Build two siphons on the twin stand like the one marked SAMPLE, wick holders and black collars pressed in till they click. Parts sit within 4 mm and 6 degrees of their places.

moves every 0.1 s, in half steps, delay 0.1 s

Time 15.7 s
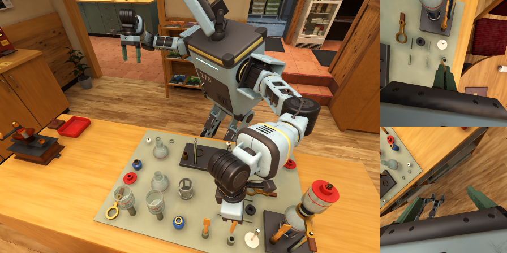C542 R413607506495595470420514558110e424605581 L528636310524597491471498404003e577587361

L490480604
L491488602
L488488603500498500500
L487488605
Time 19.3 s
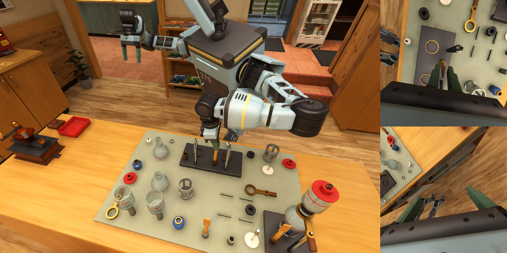C542 R413607506494595470420514558110e424605581 L522648383524597493474500403018e583589361

L500474500e504482502
L500454500
L500440500
L497430488502500501500
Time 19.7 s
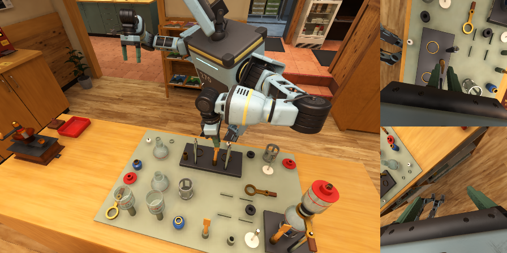C542 R413607506494595470420514558110e424605581 L522641383524597493475500403018e583586362

L493424468503500504500
L489434444502500505506
L485460420501500507500
L482486405502500510500
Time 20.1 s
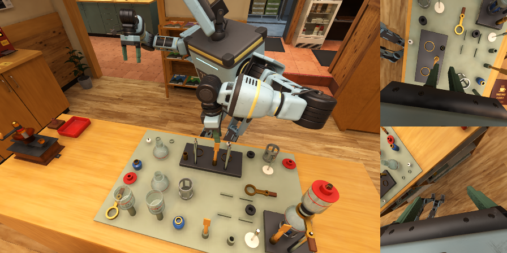C542 R413607506494595470420514558110e424605581 L521627374520598495474500403024e585583363

L482504400502500510500e504506500
L481514402500502509500e498502499
L479516401500502509500
L480518399500500509500
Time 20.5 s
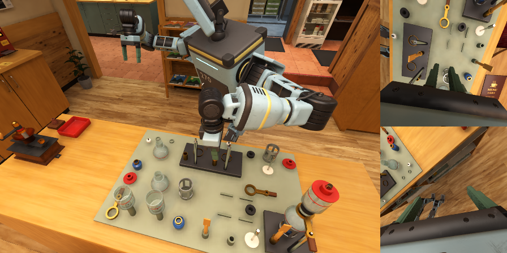C542 R413607506494595470420514558110e424605581 L516627353514599496474500403024e586584363

L480520399502500510500
L479520401501502512500
L479520401499502511500
L481522402500500509500
